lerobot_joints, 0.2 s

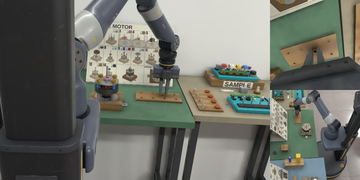R joints 46 57 76 0 47 -43, 421 -369 25, 0 0 -100, -4 -100 0, 14. Torso joints 521. Base. Camera -681 -148 491, 92 -8 -38, -6 -100 7
{"j1.pos": 45.6, "j2.pos": 57.0, "j3.pos": 75.9, "j4.pos": -0.1, "j5.pos": 46.9, "j6.pos": -43.1, "grip.pos": 13, "t1.pos": 521.3, "forward.pos": 0.0, "left.pos": 0.0, "turn_left.pos": 0.0}

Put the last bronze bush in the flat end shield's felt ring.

{"j1.pos": 45.6, "j2.pos": 57.0, "j3.pos": 75.9, "j4.pos": -0.1, "j5.pos": 46.9, "j6.pos": -43.1, "grip.pos": 0, "t1.pos": 521.3, "forward.pos": 0.0, "left.pos": 0.0, "turn_left.pos": 0.0}
